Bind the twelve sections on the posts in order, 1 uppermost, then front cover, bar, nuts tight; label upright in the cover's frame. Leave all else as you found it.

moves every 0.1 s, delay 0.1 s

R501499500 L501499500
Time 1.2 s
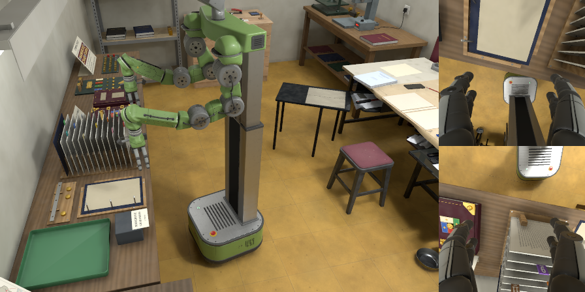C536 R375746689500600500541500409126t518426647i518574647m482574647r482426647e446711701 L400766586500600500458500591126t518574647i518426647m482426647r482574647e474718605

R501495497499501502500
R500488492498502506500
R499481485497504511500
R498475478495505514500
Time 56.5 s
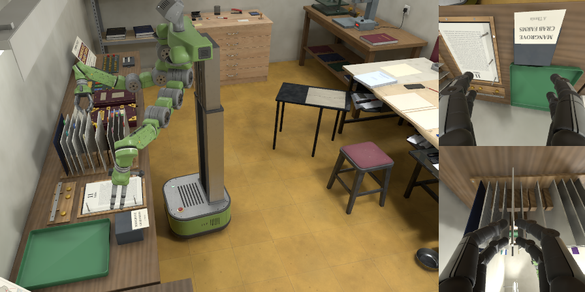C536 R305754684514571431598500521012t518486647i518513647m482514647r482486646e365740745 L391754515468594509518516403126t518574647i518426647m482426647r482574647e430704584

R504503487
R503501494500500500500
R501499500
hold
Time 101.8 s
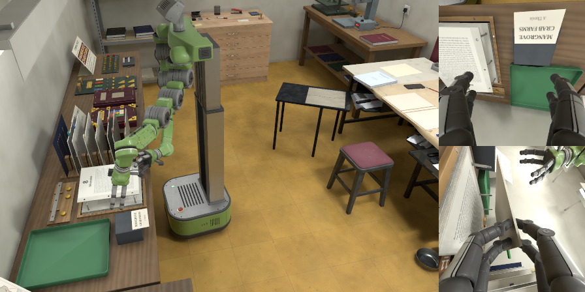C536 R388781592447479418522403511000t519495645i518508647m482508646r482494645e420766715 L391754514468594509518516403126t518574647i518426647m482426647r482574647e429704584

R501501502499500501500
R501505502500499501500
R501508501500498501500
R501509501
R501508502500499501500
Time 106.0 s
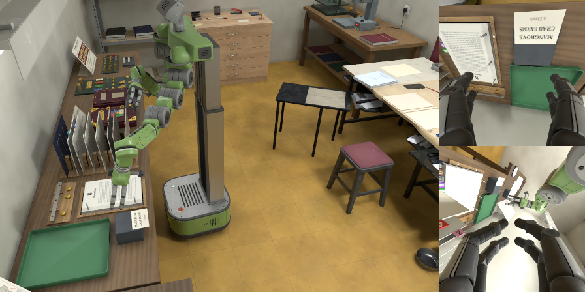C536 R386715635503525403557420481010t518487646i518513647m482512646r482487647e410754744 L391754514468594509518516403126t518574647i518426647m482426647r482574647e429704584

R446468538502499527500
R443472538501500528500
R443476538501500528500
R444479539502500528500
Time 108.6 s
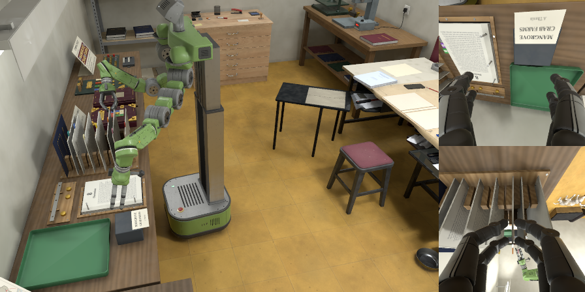C536 R340754688515571431598500522010t518487646i518513647m482512646r482487647e392750751 L391754515468594509518516403126t518574647i518426647m482426647r482574647e429704584

R505500490
hold
hold
hold
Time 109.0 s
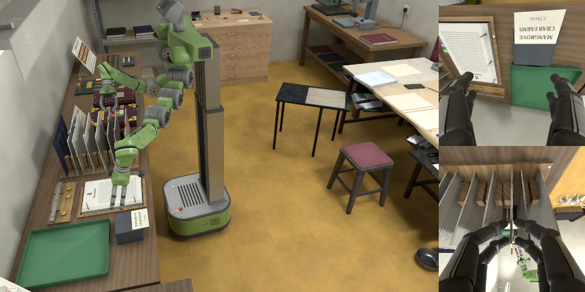C536 R341754683515571431598500522010t518487646i518513647m482512646r482487647e392751750 L391754514468594509518516403126t518574647i518426647m482426647r482574647e429704584

hold
hold
R501501501
hold
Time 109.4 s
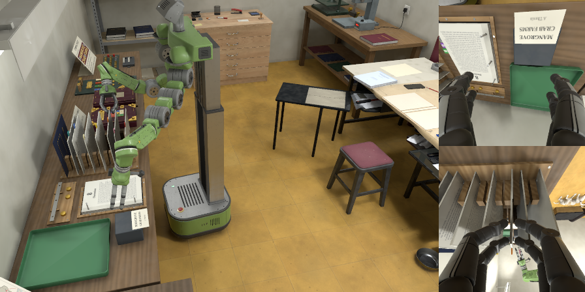C536 R341754683515571431598500522010t518487646i518513647m482512646r482487647e392752750 L391754515468594509518516403126t518574647i518426647m482426647r482574647e429704584

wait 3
Rt500501500i500499500r500501500
Rt500505500i500495500m500496500r500505500
hold
Rt500505500i500495500r500506500
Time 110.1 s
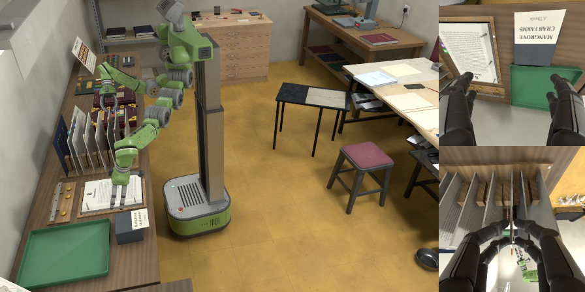C536 R341754683515571431598500522005t518490646i518510647m482511646r482489647e393752750 L391754515468594509518516403126t518574647i518426647m482426647r482574647e429704584

Rt500505500i500495500m500496500r500506500
Rt500501500i500498499m500499500r500503499
Rt500508496i500486493m500486494r500514493
R499499507t500518489i500472482m500471483r500529482
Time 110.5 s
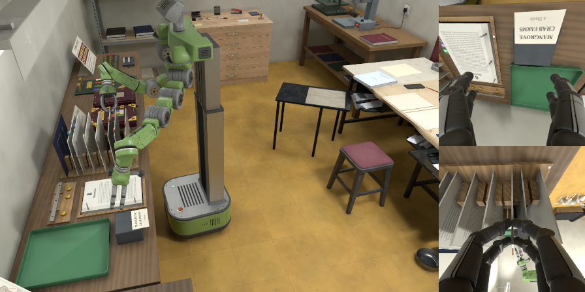C536 R341754683515571431598500522000t518493647i518507647m482509647r482492647e393752750 L391754515468594509518516403126t518574647i518426647m482426647r482574647e429704584

R498499514t500518489m500471483r500528482
R497499519t500510494i500483491m500481490r500519490
R497498521t500503498i500494497m500491496r500509496
R497499520t500498499i500500499m500497498r500503498
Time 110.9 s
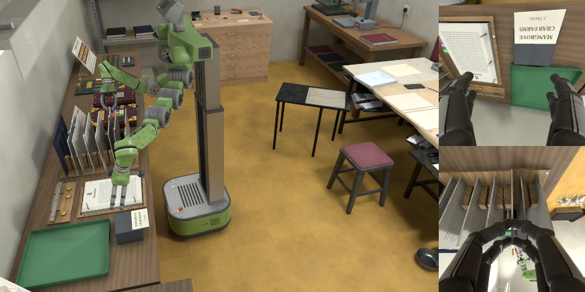C536 R340754690515571431598500521000t518494645i518505645m482508646r482493646e393751752 L391754514468594509518516403126t518574647i518426647m482426647r482574647e429704584

R497499517
R498499511m500496498
Rt500502499i500497499m500494497r500506497
Rt500514493i500481489m500477488r500523487
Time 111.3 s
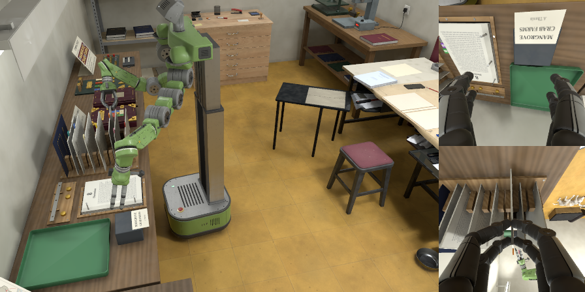C536 R339754694515571431598500522000t518492645i518506645m482509646r482492646e394750753 L391754515468594509518516403126t518574647i518426647m482426647r482574647e429704584

Rt500524486i500467477m500464476r500536475
Rt500523486m500464476r500536475
Rt500517490i500476484m500471482r500530481
Rt500513492i500481488m500475486r500525485
Rt500501498i500496497m500489495r500511495
Rt500490501i500511502m500503500r500496500
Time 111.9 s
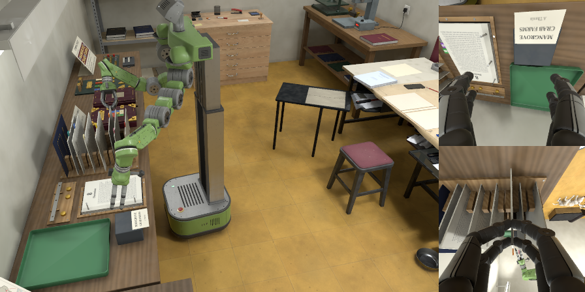C536 R339754694515571431598500522000t518493644i518504644m482507645r482493646e394749753 L391754515468594509518516403126t518574647i518426647m482426647r482574647e429704584

Rt500488502i500515503m500507501r500493501
Rm500507501r500492501
Rt500496501i500507502
R502501496t500500501i500501501m500502501r500498501
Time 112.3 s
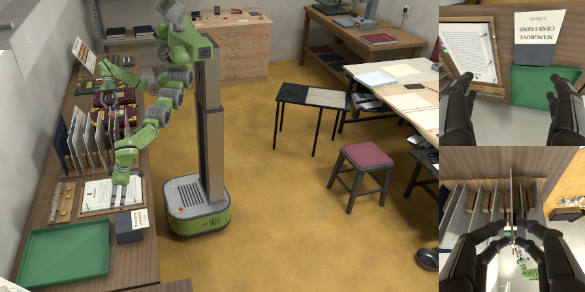C536 R339754694515571431598500522019t518482646i518517646m482514646r482486646e394749753 L391754515468594509518516403126t518574647i518426647m482426647r482574647e429704584

R504502488t500502500i500499500
R506503483t500502501i500498500m500499500r500501500
R506503484i500498500
R504502490t500501501
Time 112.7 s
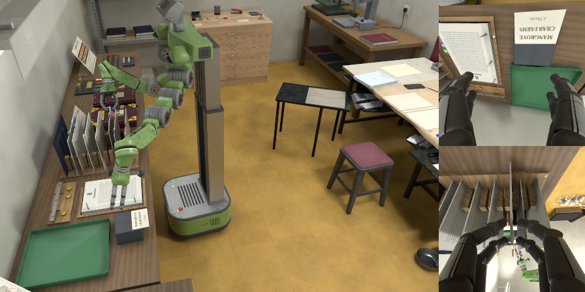C536 R341755688515571431598500522017t518484647i518516647m482514647r482485647e394751751 L391754515468594509518516403126t518574647i518426647m482426647r482574647e429704584

Rt500501500
R501499501i500499500
Rt500501500
Ri500499500m500499500r500502500
Rt500505500i500494500m500495500r500506500
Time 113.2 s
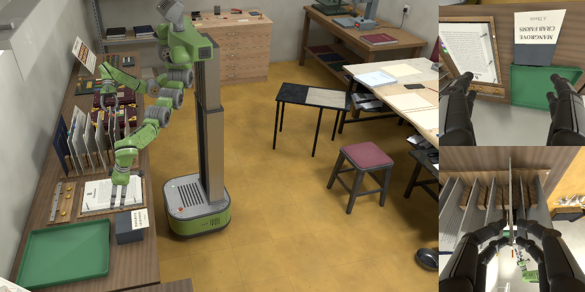C536 R341756687515571431598500522014t518485647i518515647m482514647r482486647e394752751 L391754515468594509518516403126t518574647i518426647m482426647r482574647e429704584

Rt500506500m500495500
Rt500506500i500494500m500495500r500506500
Rt500506500i500494500m500494500r500506500
Rt500506500i500494500m500499500
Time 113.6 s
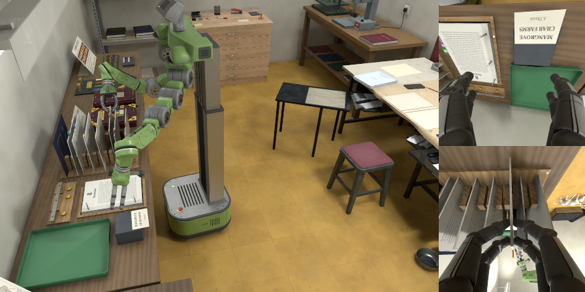C536 R341756686515571431598500522002t518491647i518510647m482510647r482491647e394752751 L391754514468594509518516403126t518574647i518426647m482426647r482574647e429704584

Rt500509496i500487494m500487494r500513494
Rt500520488i500471481m500470481r500529481
Rt500529479i500459467m500458467r500540467
Ri500459467m500458467r500540467
Ri500460469m500459469r500539469
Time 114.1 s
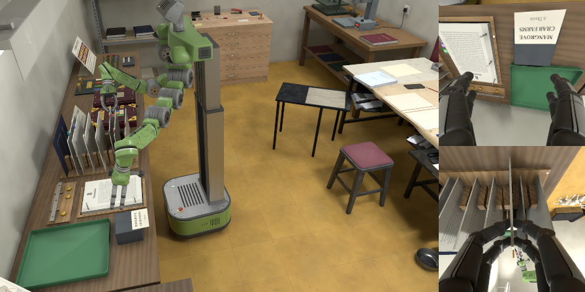C536 R341756686515571431598500522000t518494646i518507646m482508646r482495646e394752751 L391754514468594509518516403126t518574647i518426647m482426647r482574647e429704584

R502492498497500500500
R503481493493500499500
R504468488488500498500
R504459485484500496500
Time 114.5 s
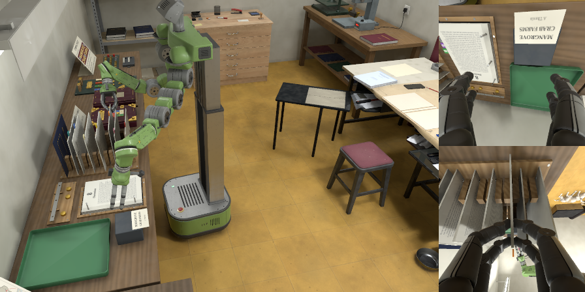C536 R342751684516566427598500522000t518494645i518507646m482508646r482495646e393752751 L391754515468594509518516403126t518574647i518426647m482426647r482574647e429704584

R505453482481500496500
R505451481480500496500
R506450480480500496500
R506450480479500495500
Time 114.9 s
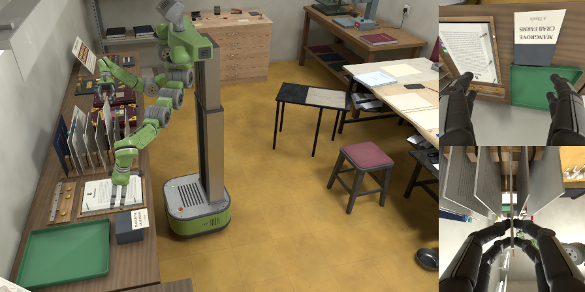C536 R344729674519543412598500521000t518494645i518507646m482508646r482495646e389750749 L391754515468594509518516403126t518574647i518426647m482426647r482574647e429704584

R506450480479500495500
R505451480479500496500
R506450480479500496500
R506450480479500495500
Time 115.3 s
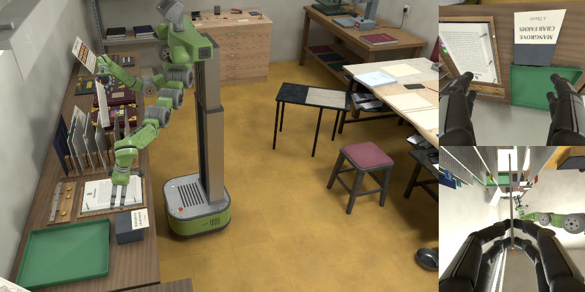C536 R345710666521519404598500522000t518494645i518507646m482508646r482495646e386749747 L391754514468594509518516403126t518574647i518426647m482426647r482574647e429704584

R506450480479501495500
R506451479479501495500
R508454477480501494500
R511457475481502492500
